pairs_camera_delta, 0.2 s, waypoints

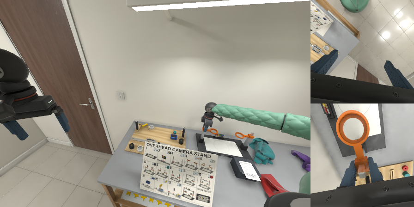R 416 214 871, 0 87 50, -22 49 -84, 27. L -371 95 350, 0 87 50, -96 14 -25, 110. Base. Camera 796, 0 -87 -50

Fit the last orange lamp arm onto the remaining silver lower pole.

R: position x=+0 y=+2 z=+0 rotation rx=-0.1 ry=+0.0 rz=+0.0 grip=+15 | L: position x=+0 y=+0 z=+0 rotation rx=+0.0 ry=+0.0 rz=-0.1
